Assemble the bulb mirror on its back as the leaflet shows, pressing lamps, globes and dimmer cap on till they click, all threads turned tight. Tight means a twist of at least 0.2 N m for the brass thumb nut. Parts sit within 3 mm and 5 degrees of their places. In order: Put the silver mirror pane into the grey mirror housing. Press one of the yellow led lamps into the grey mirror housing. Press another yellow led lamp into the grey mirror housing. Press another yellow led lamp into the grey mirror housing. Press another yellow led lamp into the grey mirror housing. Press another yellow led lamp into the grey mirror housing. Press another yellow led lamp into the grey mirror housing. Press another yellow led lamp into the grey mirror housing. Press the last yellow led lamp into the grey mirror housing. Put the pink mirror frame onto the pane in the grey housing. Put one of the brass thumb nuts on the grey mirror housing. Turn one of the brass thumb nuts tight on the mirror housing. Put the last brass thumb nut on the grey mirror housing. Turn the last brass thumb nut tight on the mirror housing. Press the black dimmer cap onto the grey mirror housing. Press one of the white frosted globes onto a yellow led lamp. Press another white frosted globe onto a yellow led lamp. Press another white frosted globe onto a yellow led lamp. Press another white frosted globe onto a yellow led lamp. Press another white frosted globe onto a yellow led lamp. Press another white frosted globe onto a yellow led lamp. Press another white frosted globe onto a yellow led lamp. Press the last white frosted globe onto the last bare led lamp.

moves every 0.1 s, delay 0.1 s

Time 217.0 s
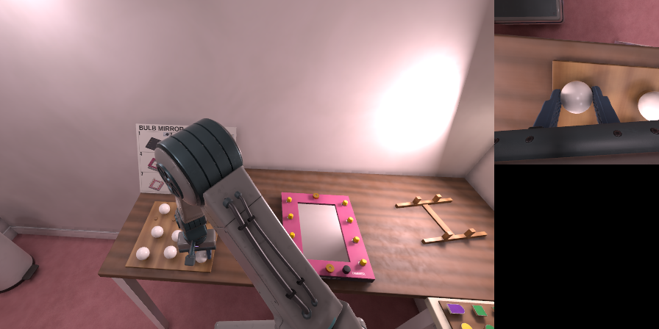C542 R461691343500600499401500490041e483553310

R502498501
R512489505
R524480509
R537482515
R546490519
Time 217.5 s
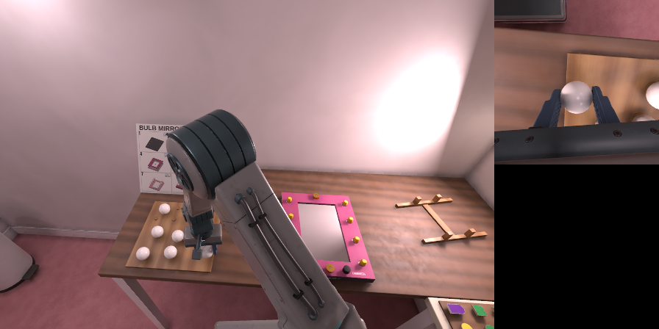C542 R467685346500600499401500490041e487549310

R550495521e529493514
R552495520e529494513
R552494520e530494513
R551494521
R551494520
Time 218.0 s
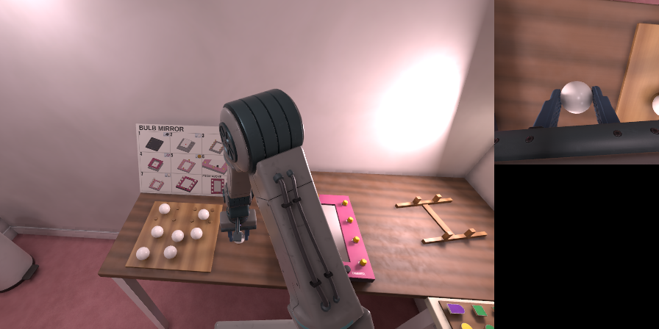C542 R494682357499600499401499490041e504545317

R551495520
R551494521
R551494521
R551494520
R551495520500500499500
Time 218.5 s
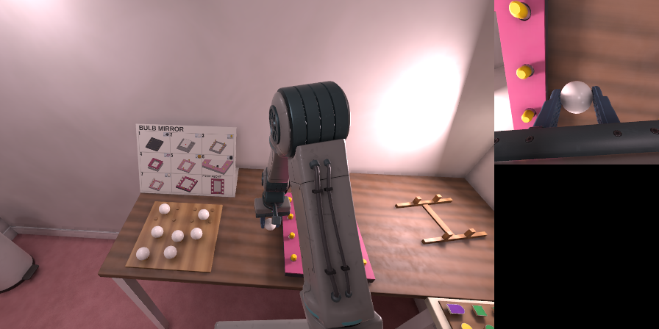C542 R522679368499600499401499490041e521544323

R551495520
R551494520
R551494520
R551494521
R550494521
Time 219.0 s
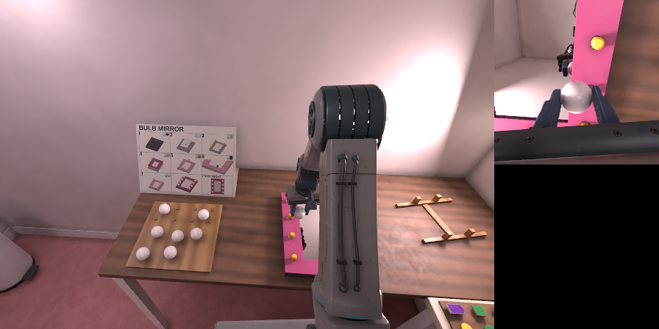C542 R549676379500600499401500490041e536546327

R550494520
R551494520
R551495520
R551495520
R550494520500500499500
